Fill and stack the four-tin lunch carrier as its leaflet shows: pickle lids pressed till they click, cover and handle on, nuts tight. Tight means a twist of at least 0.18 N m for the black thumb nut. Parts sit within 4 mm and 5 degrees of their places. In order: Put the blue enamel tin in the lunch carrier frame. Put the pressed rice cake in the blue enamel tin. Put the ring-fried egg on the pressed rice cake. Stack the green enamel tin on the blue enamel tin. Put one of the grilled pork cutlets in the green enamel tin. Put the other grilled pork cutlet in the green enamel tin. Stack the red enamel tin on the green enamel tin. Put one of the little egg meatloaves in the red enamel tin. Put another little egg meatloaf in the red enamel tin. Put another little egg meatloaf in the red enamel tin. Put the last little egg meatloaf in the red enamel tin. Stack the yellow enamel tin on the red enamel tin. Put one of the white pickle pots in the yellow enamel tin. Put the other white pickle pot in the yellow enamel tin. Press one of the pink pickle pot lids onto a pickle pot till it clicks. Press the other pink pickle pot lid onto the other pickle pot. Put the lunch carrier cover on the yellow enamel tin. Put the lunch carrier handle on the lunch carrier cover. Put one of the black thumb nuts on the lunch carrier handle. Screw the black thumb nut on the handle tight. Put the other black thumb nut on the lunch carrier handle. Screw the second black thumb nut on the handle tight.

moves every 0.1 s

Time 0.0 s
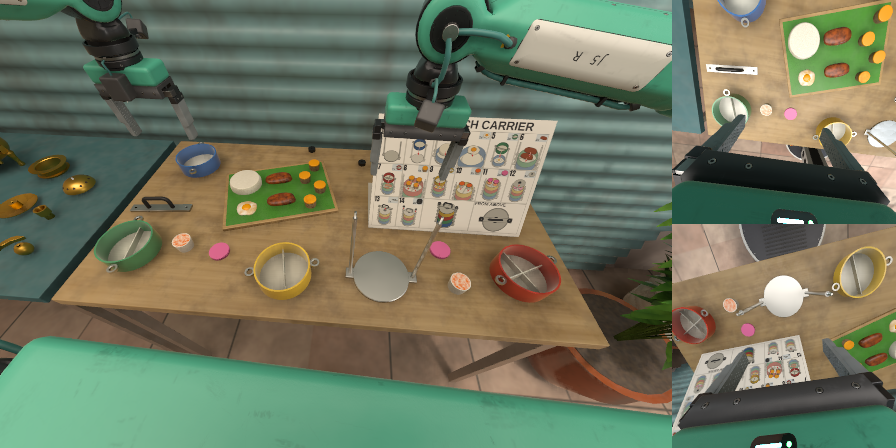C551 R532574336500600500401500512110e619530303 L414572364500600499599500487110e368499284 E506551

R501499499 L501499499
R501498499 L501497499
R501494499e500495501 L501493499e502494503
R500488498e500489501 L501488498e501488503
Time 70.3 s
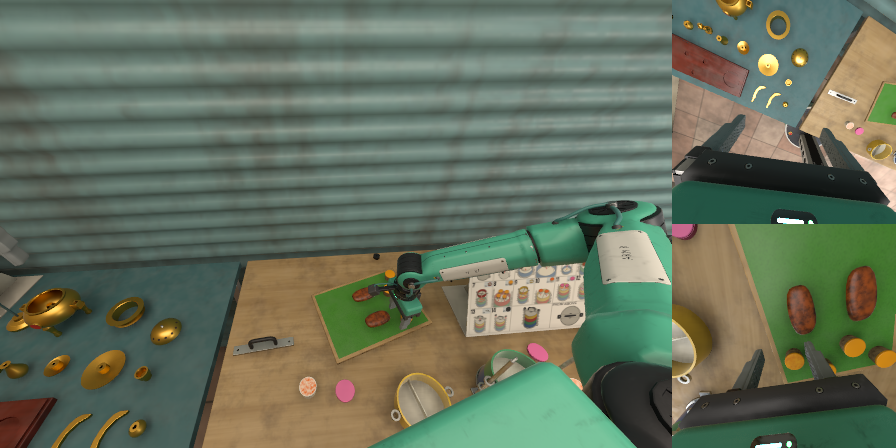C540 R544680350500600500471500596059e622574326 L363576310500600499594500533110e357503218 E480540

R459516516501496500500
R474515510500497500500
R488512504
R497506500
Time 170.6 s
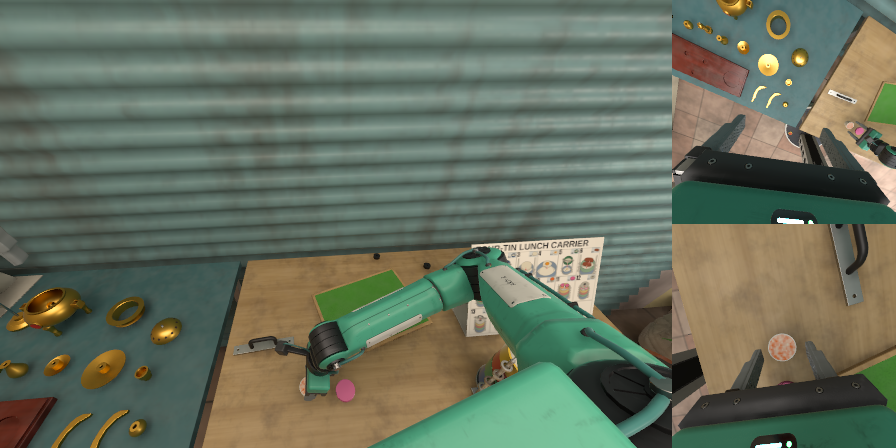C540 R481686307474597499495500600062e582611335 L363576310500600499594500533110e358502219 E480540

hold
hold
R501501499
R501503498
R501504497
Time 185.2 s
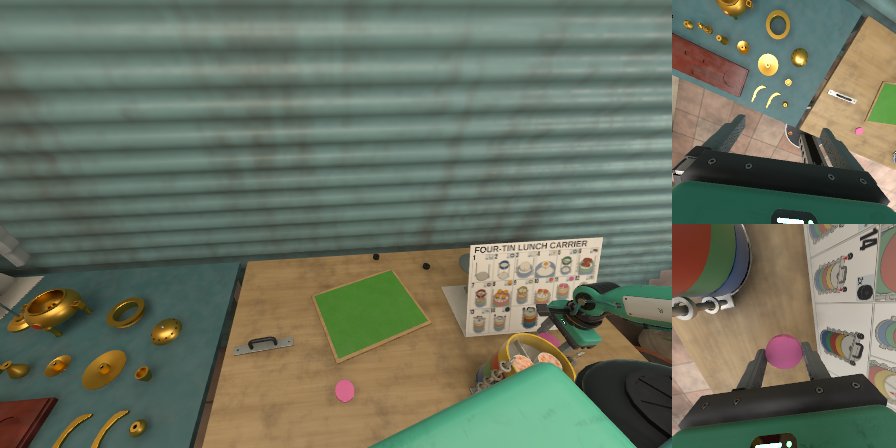C540 R651678329500600500495500600051e655556268 L363576311500600499594500533110e357503219 E480540

R495443499
R493444499e502488465
R489445500
R484449500
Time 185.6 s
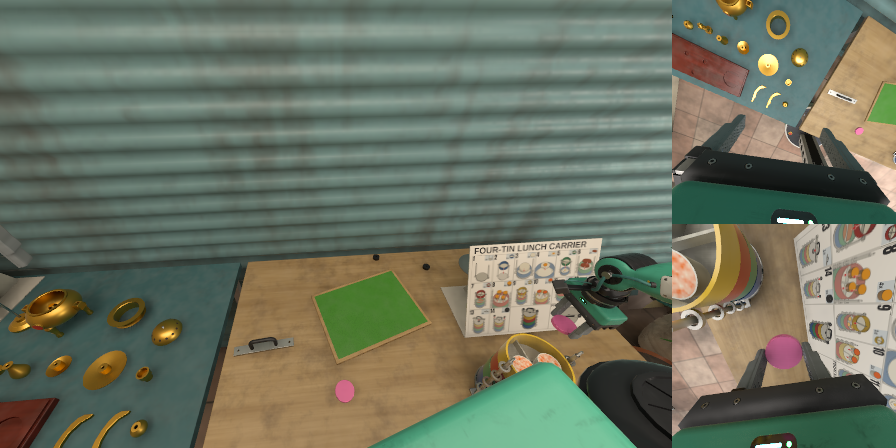C540 R647654330501600500495500600051e655550252 L363577311500600499594500533110e357503220 E480540

R478460500
R471471499500499500500
R465486495e500500496
R462497487500499501500e499501498
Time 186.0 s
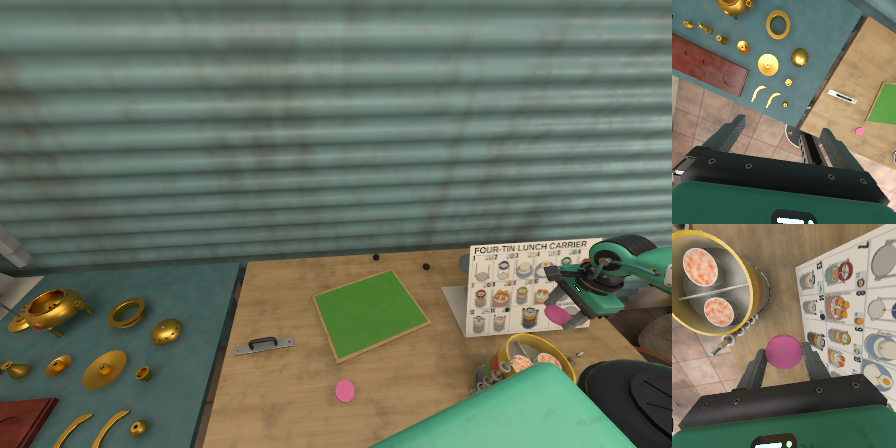C540 R634644328501600500494500600051e655547247 L363577311500600499594500533110e357502220 E480540

R464502472500499501500e498495489
R470503458e497490478
R479502454500499501500e496488472
R487501459e495487474
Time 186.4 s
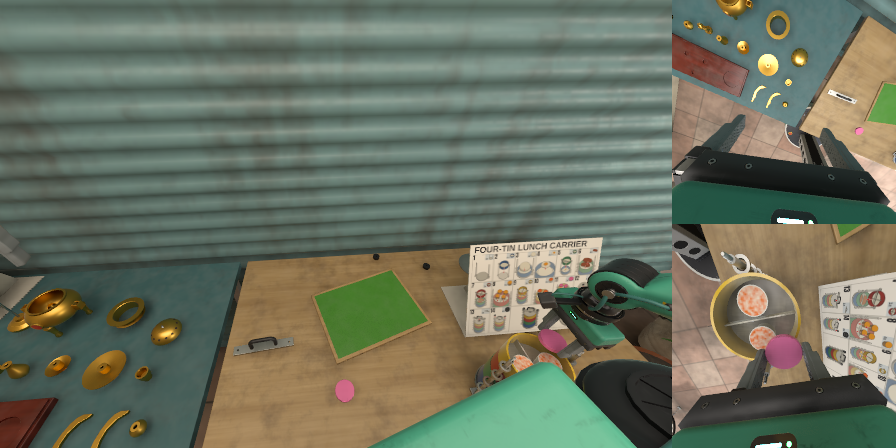C540 R623645312500600501493499600051e654543239 L363576311500600499594500533110e357503220 E480540

R492501471500499500500e495492483
R496501483
R499500492
hold
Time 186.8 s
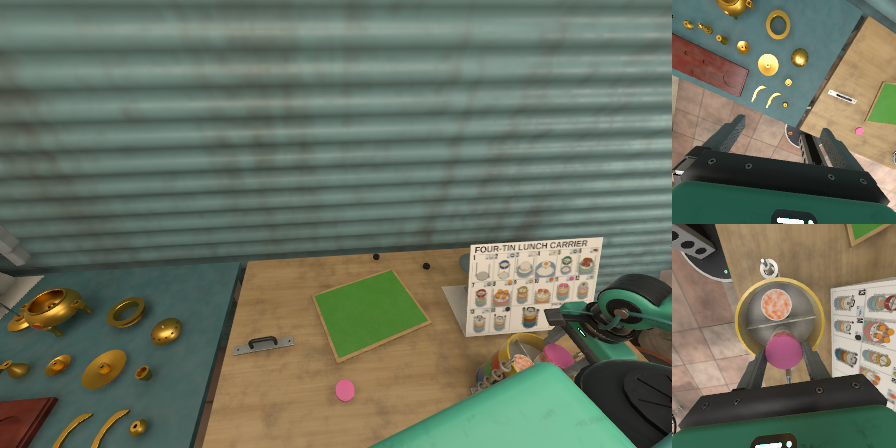C540 R621645305500600500492500600051e652540233 L363576311500600499594500533110e357503220 E480540

hold
hold
hold
hold
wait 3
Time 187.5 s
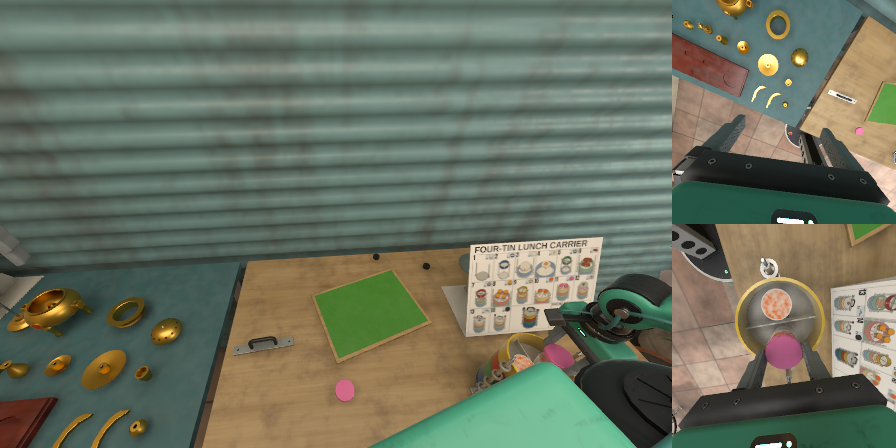C540 R621645305500600500492500600051e652540233 L363576311500600499594500533110e357503220 E480540

R499507499
R499513498499500501500
R500515499
R501513499500500500500
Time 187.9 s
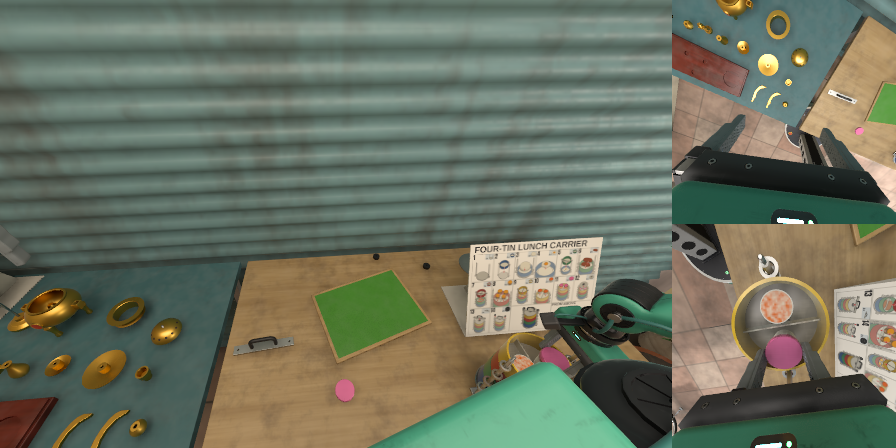C540 R621650305499600499492501600051e653541236 L363576311500600499594500533110e357503220 E480540

R500511499
R500509499
R500507499
R500507498
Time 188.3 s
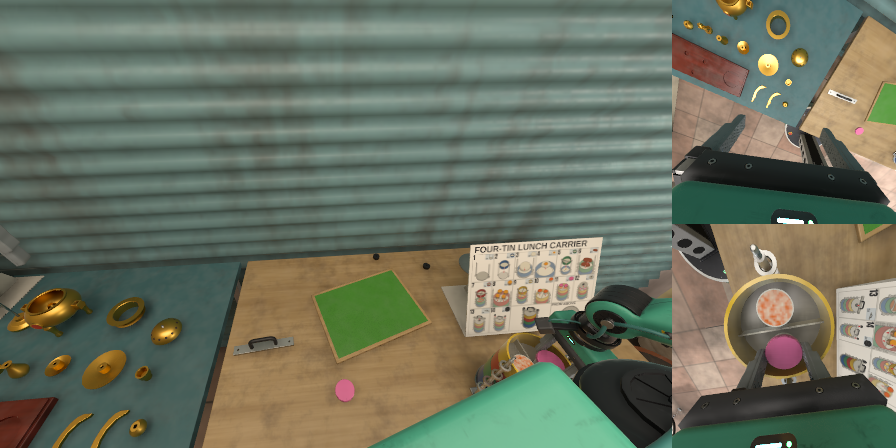C540 R621654306500600500492500600051e654542239 L363576311500600499594500533110e358503220 E480540

R500508498
hold
R500505499
R500503499e501504500
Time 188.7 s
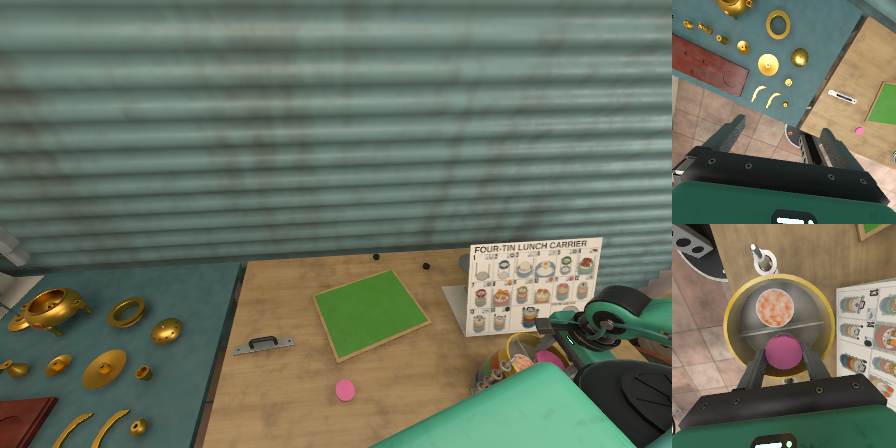C540 R621654306500600500492500600051e654542239 L363576311500600499594500533110e358503220 E480540

R500501499
R500499499500500500510
R500499499500500500506
hold
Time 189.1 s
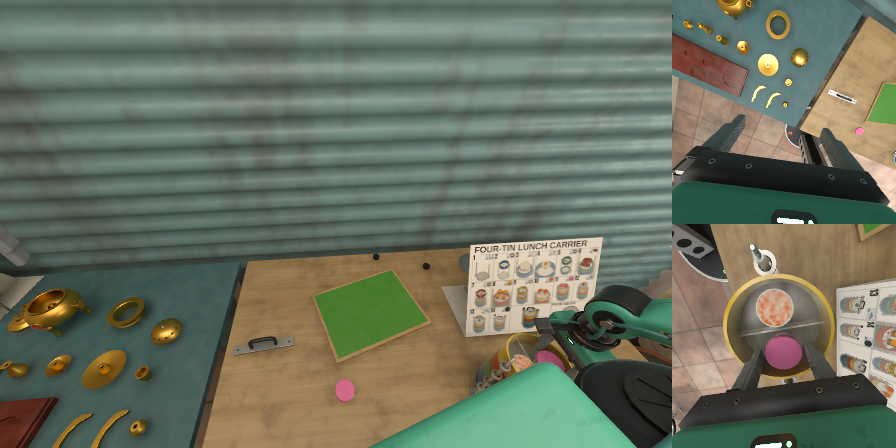C540 R621654305500600500492500600057e653543238 L363576311500600499594500533110e357503220 E480540

hold
hold
hold
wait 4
R500492499
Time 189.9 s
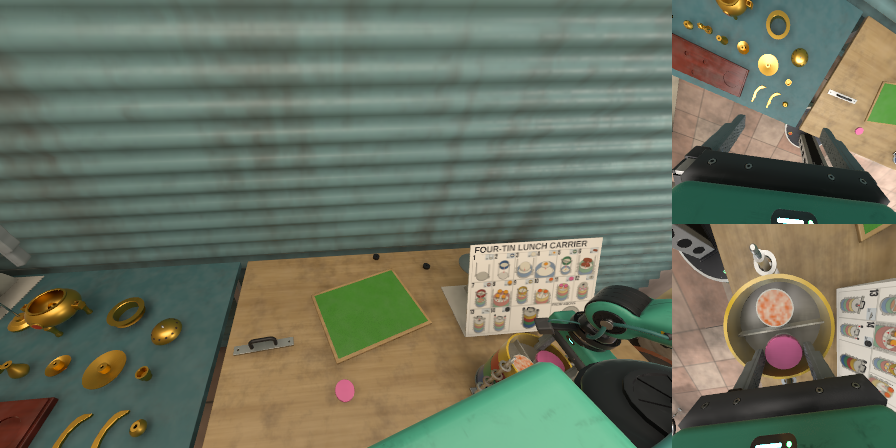C540 R621653305500600500492500600057e654543238 L363576311500600499594500533110e357503220 E480540

R500484499
R498475499
R494470502e497496487
R482474510500501500500e501504502
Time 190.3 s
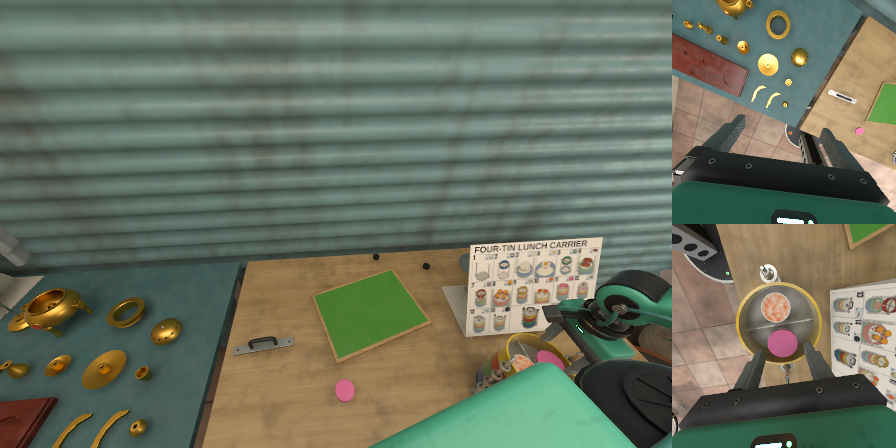C540 R619642307500600500492500600057e652540233 L363576311500600499594500533110e357503220 E480540

R469482518500502500500e506509521
R458496525500502500500e509516543
R451507529500502500511e508524559
R449513528500502500500
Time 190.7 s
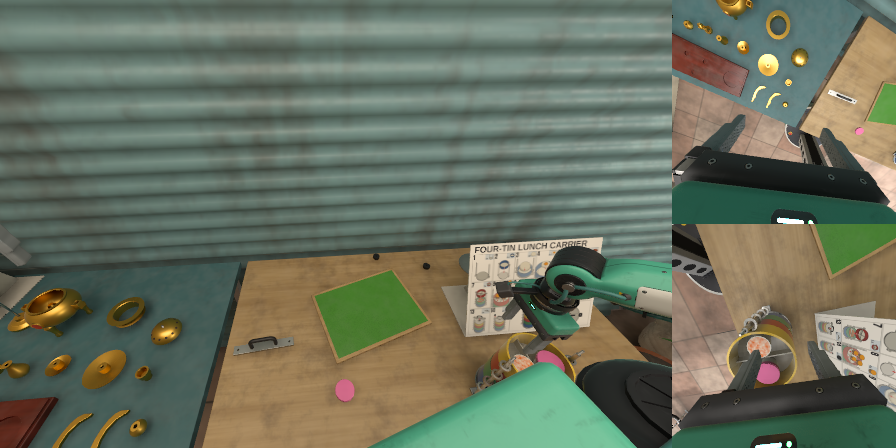C540 R600642318500600499496501600068e655547250 L363576311500600499594500533110e357502220 E480540

R447514526500503500500
R446515522500503500500
R446515518501503500500
R444516514501503500500
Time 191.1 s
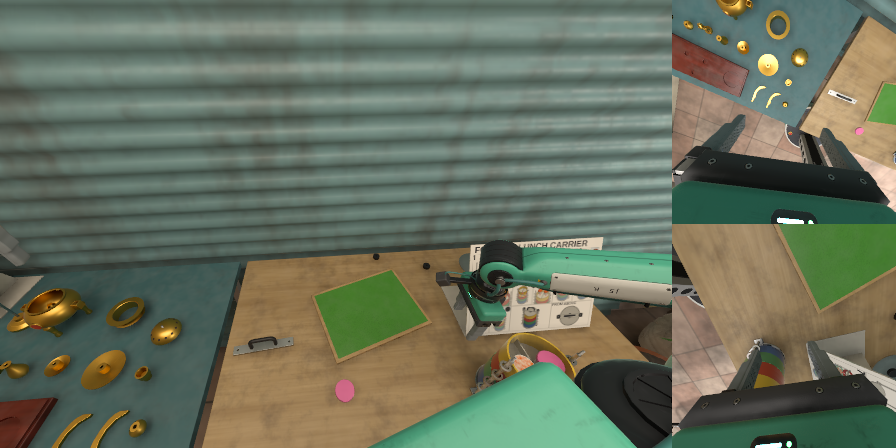C540 R576649328500600500500500600068e652559281 L363576311500600499594500533110e357502219 E480540

R443517509501503500500
R443516503501503501500
R442516497500502501500e464527556
R444516489500502500500
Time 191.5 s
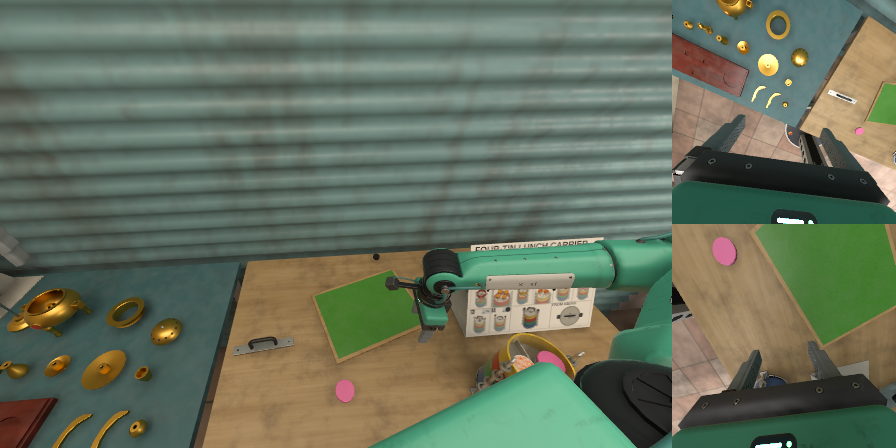C540 R550657329500600499504501600068e639572307 L363576311500600499594500533110e357503219 E480540

R446516482501503500500
R446516475501503500500
R450515471500503500500e452532535
R451518469e449533531
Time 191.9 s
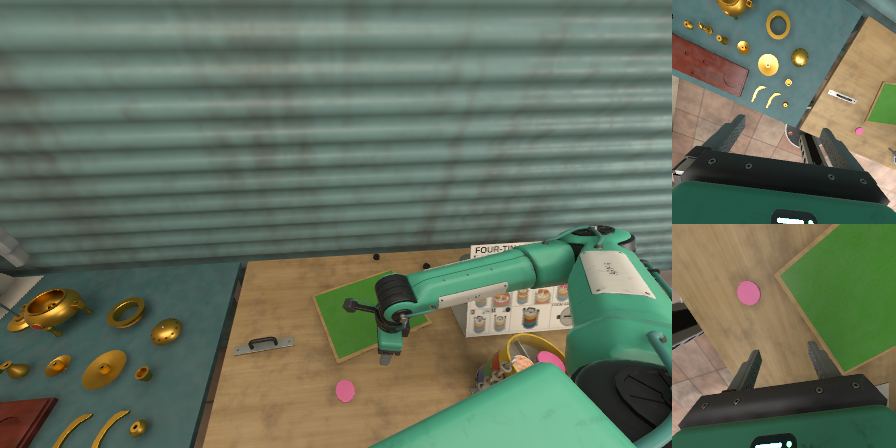C540 R527665318501600500509500600068e619587325 L363576311500600499594500533110e358503219 E480540

R454523471500502501500e449536523
R458531473500503501500e450538515
R464538477
R475543484501501500500
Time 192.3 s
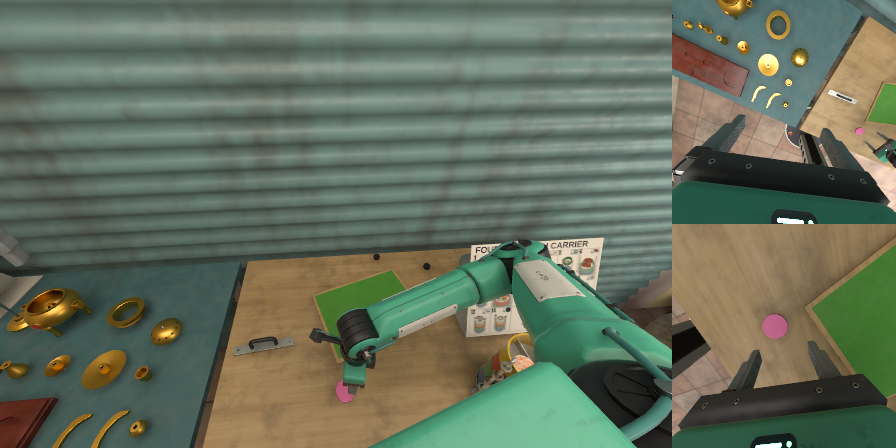C540 R509680307500600500512500599068e598603333 L363576310500600499594500533110e358502219 E480540

R485544489
R493534494
R499520498500500501500
R501509499
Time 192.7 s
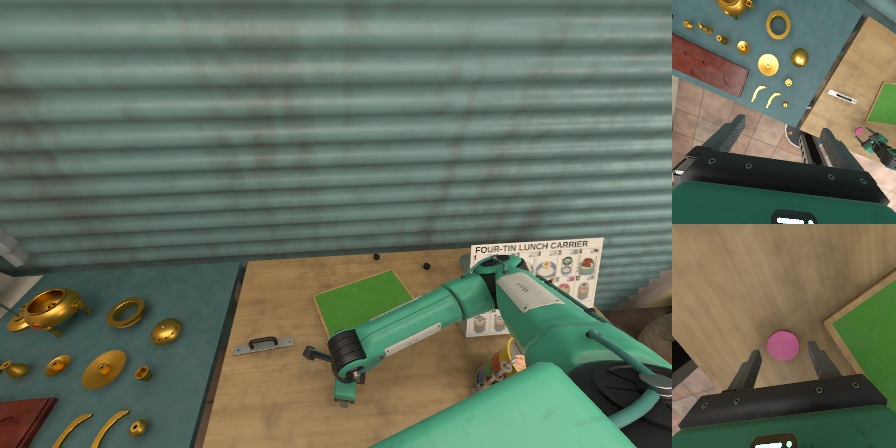C540 R506693305500600500512500599068e592612330 L363576310500600499594500533110e358502219 E480540

hold
hold
hold
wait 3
R502500500
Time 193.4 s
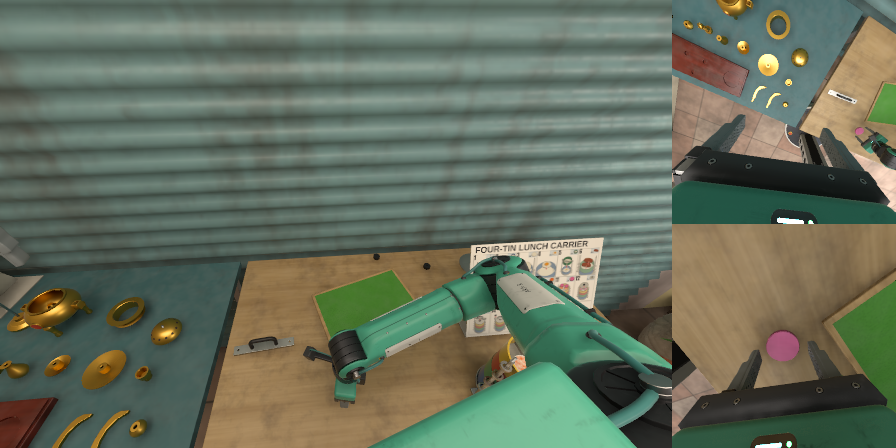C540 R506693305500600500512500599068e592612330 L363576310500600499594500533110e358503219 E480540

hold
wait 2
R501500499
R501502499
R501505498
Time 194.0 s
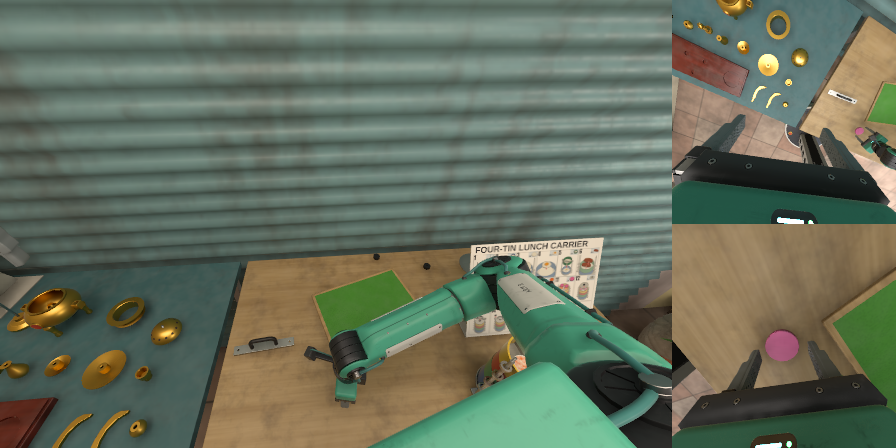C540 R506694306500600500512500599068e592612330 L363576310500600499594500533110e358503219 E480540

R501505497
R501505498
R501505499
R501505499
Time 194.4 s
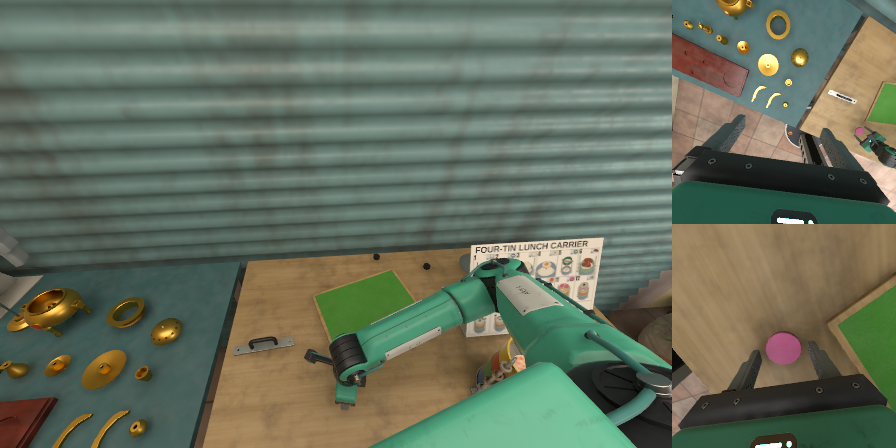C540 R506696305500600500512500599068e592614329 L363576310500600499594500533110e358503219 E480540

R501505500
R501505500
hold
hold
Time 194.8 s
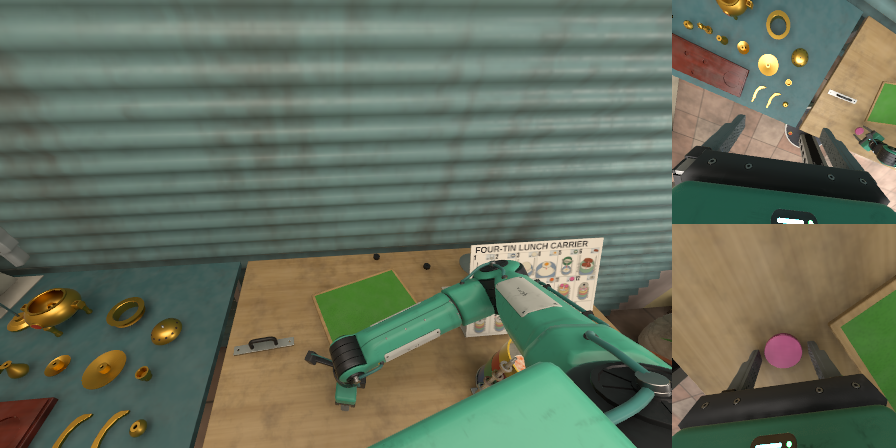C540 R506698305500600500512500599068e592614329 L363576310500600499594500533110e358503219 E480540

hold
R501500499500500500469
hold
hold
hold
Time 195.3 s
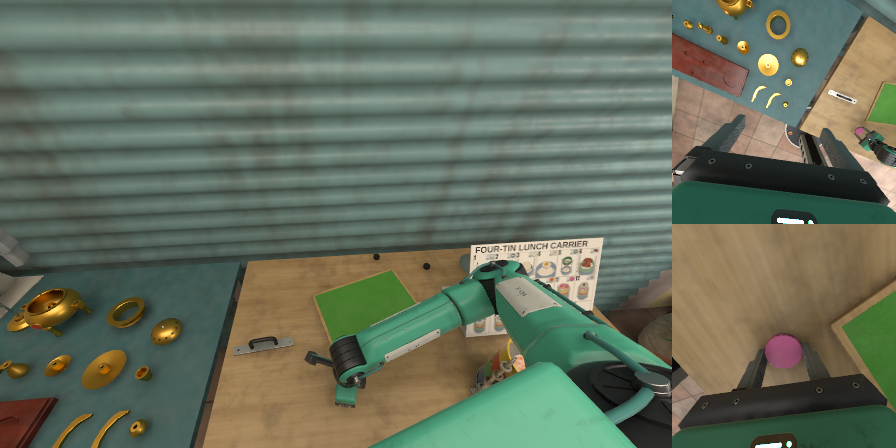C540 R506698305500600500512500599051e592615329 L363576311500600499594500533110e358503219 E480540

R501497500
R501491500
R502482501500501500500
R506473503500505500500e508485506
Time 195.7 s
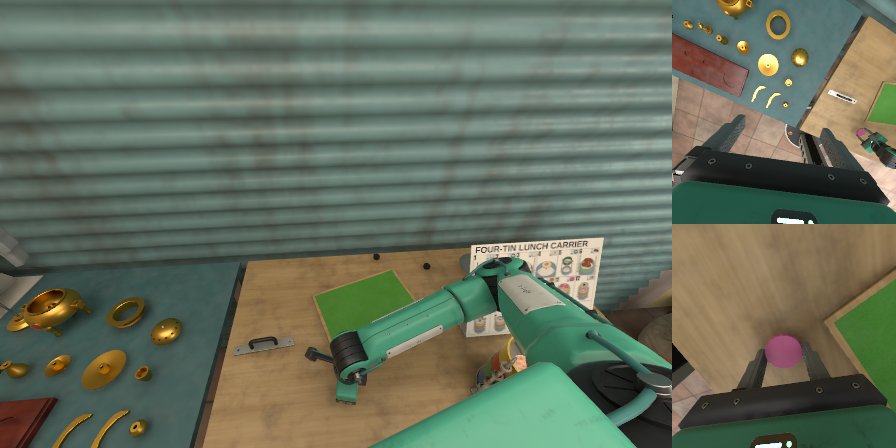C540 R507693306500600500514500599051e593613329 L363576310500600499594500533110e358503219 E480540

R513468507500511500500
R525468516500520500500
R535470523499528500500
R542471527499533500500
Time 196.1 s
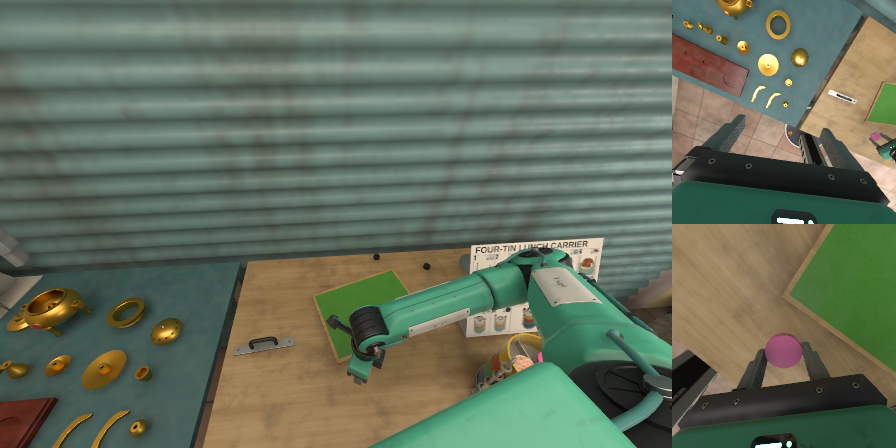C540 R519679314500600499547501588051e606604328 L363576310500600499594500533110e358503219 E480540

R545471529500536500500
R546471529500538500500
R545471526500537499500e540466478
R545471522500537499500e537465476
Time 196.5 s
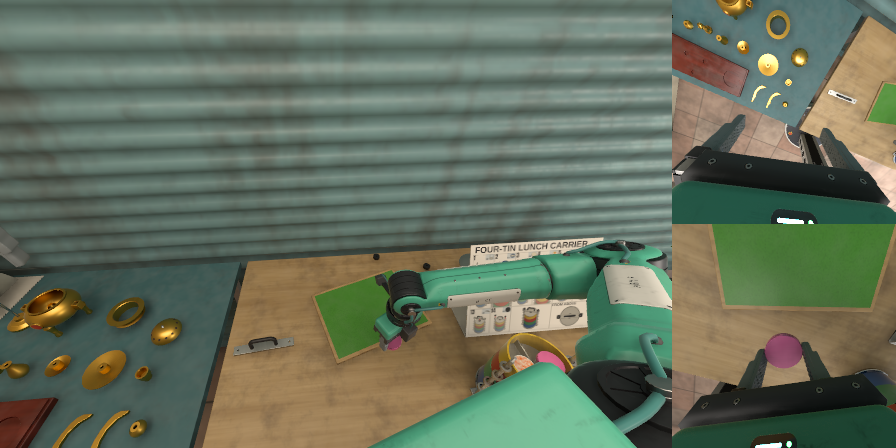C540 R539666326500600499588500548051e627589317 L363576311500600499594500533110e357503219 E480540

R545471517500538500500
R546471510500538500500
R546470504500538499500
R546470497500538499500
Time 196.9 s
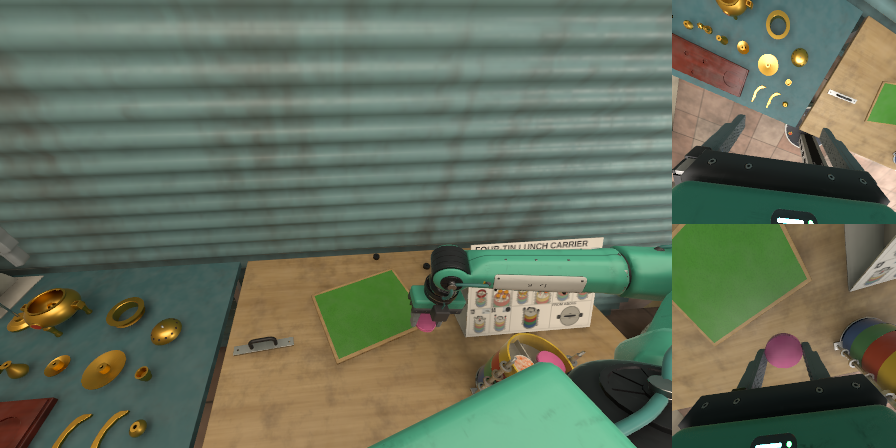C540 R559653330500600500600500490051e642573302 L363576311500600499594500533110e357503219 E480540

R546470491500538499500
R545470485500538500500
R545471479500538500500
R545471473500537500500e514459437
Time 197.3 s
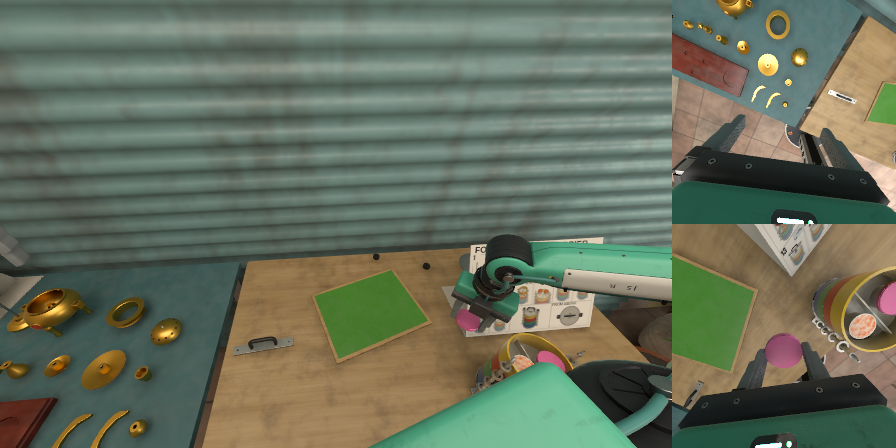C540 R580640323500600500577500436051e653555278 L363576311500600499594500533110e357503219 E480540

R544471469500537499500e509462432
R544473468499537499500e503464429
R541481469499534500500e496468435
R535496474500530500500e493476450
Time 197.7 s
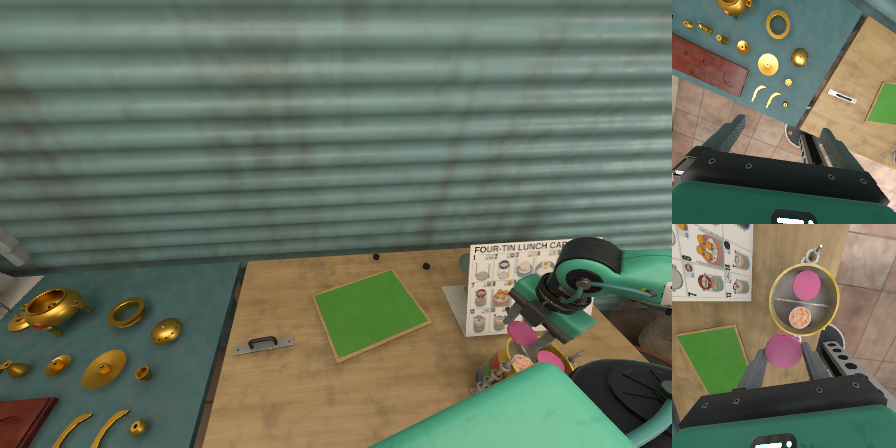C540 R598630310500600500533500406051e654538247 L363576311500600499594500533110e357503220 E480540

R528512480500524500500e494486471
R520528486499516500500e498496495
R511534492500508500500e501505511
R505528496500503499500
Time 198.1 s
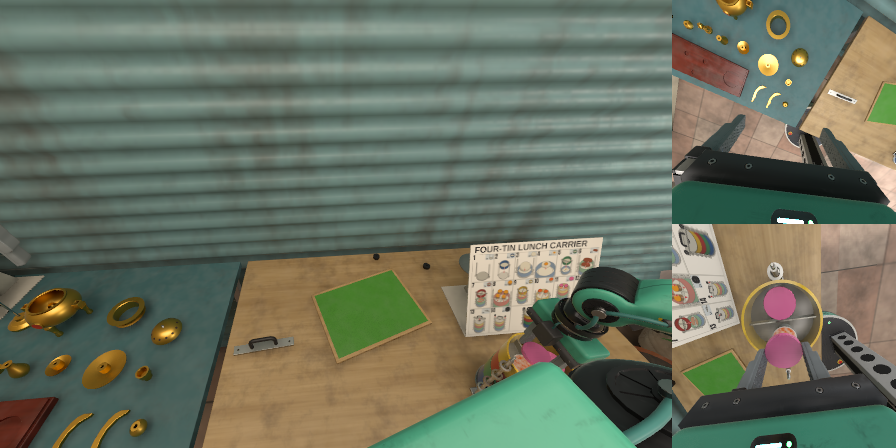C540 R605642304500600499512500401051e652535242 L363576311500600499594500533110e357503220 E480540

R502516498
R500506498500500500500
hold
hold
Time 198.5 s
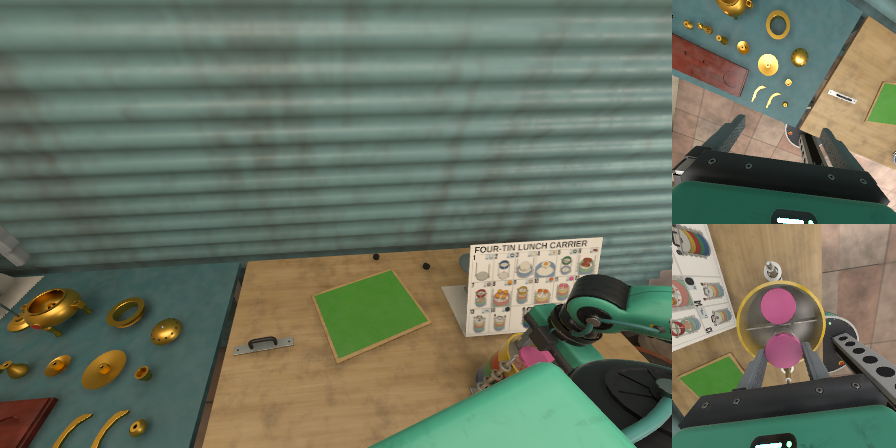C540 R606645304500600499512499401051e653537244 L363576311500600499594500533110e357503220 E480540

hold
hold
hold
hold
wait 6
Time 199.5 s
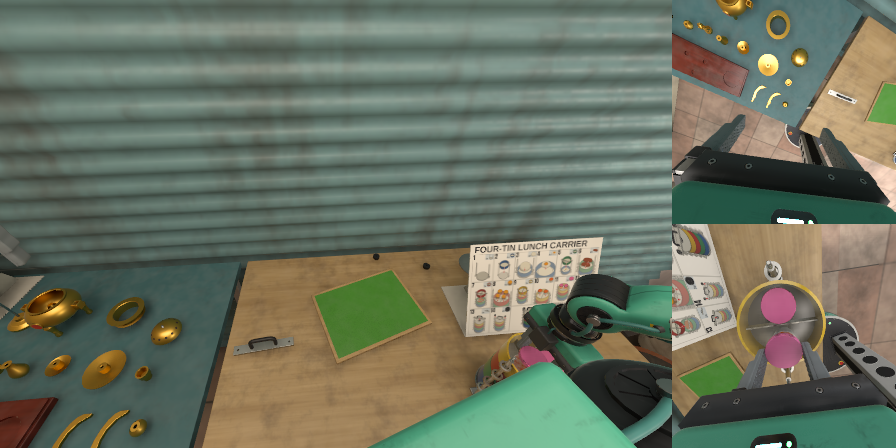C540 R606645304500600499512499401051e653537244 L363576311500600499594500533110e357503220 E480540

R498506498
R497512498
R498514499501500499500
R499514500
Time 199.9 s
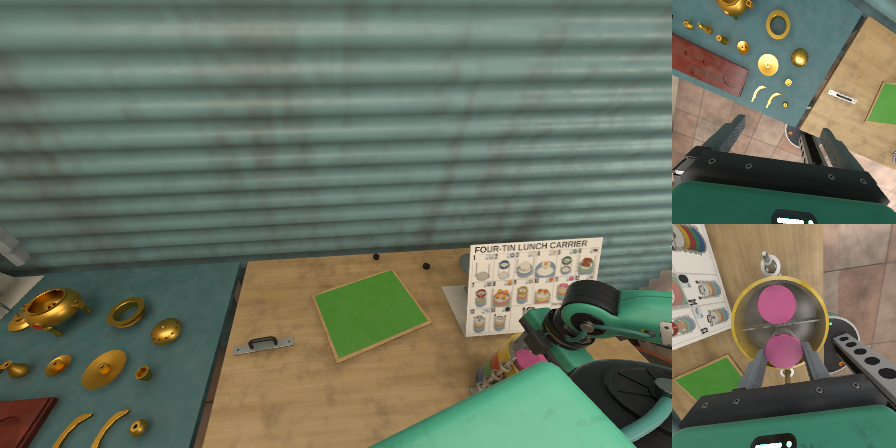C540 R605650304500600500512500401051e654538248 L363576311500600499594500533110e357503220 E480540

R500512500
R501509499
R500507499
R500506498
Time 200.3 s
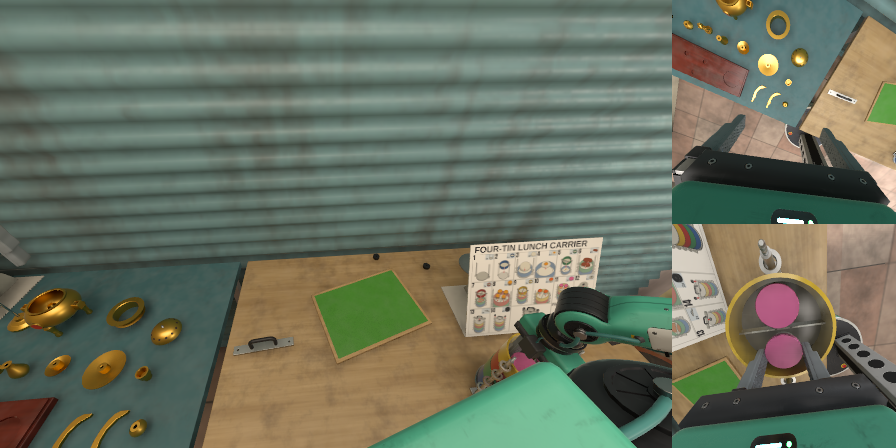C540 R605654304501600500512500401051e654540251 L363576311500600499594500533110e357503220 E480540

hold
hold
R501503499
R501501499
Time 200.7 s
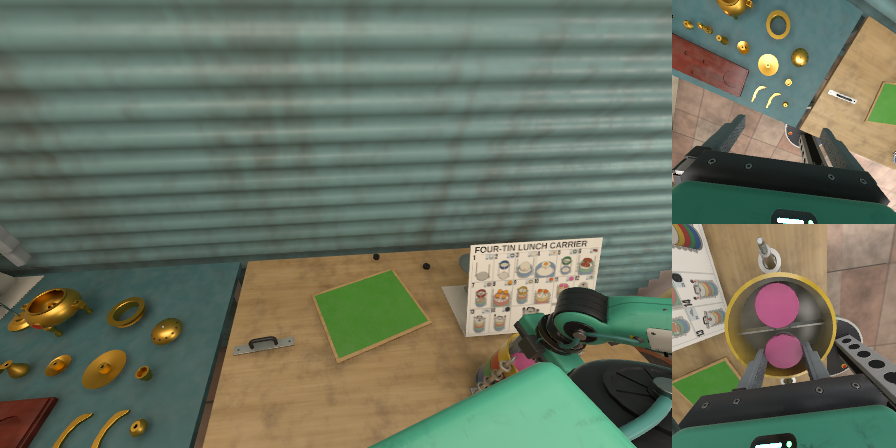C540 R605654304501600500512500401051e654540252 L363576311500600499594500533110e358503220 E480540

R501500499
R501498498500500500510
R500498498500500500506
R500498499
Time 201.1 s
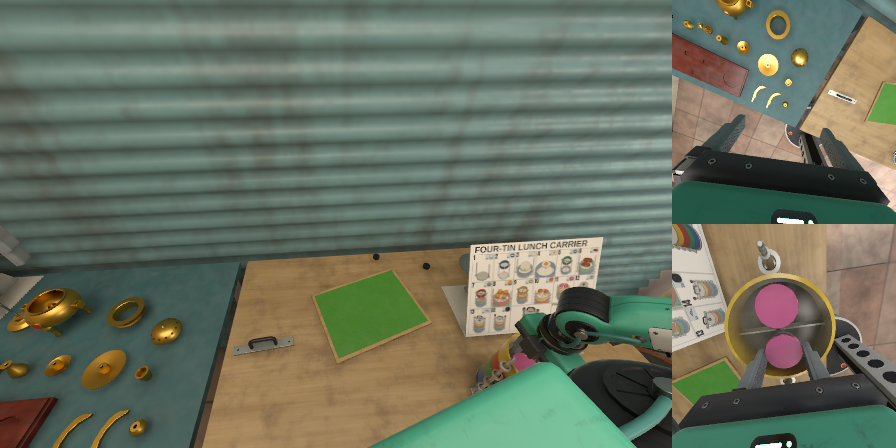C540 R605654304500600500512500401051e654540251 L363576311500600499594500533110e357503219 E480540

hold
hold
hold
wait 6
R500493499
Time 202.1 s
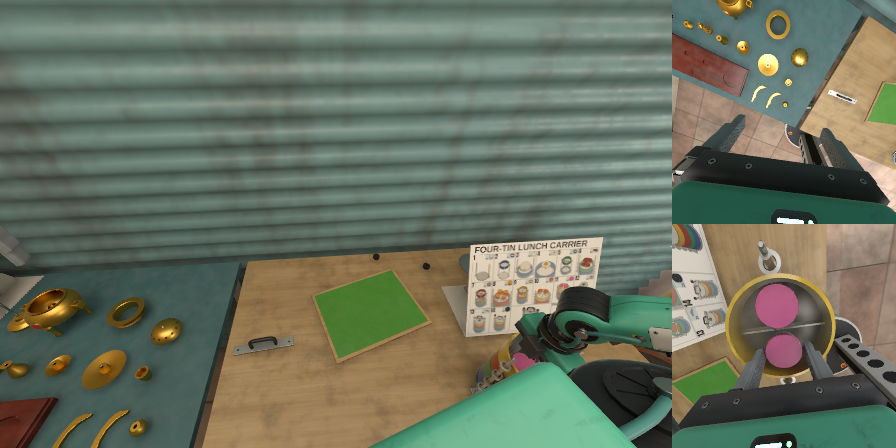C540 R605653304500600500512500401057e654540251 L363576311500600499594500533110e357503220 E480540

R500484499
R499475500
R496470502e498495484
R486468512
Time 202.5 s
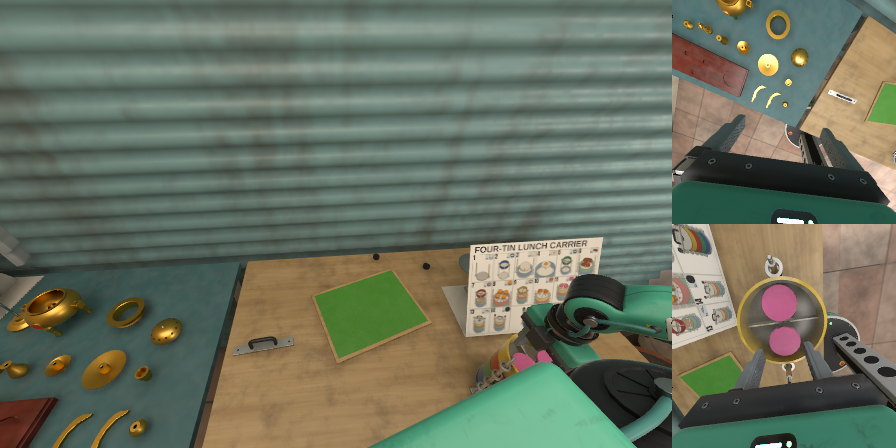C540 R604644305500600500512500401057e653537245 L363576311500600499594500533110e357503220 E480540

R476470525
R468480535
R462489541
R460494543
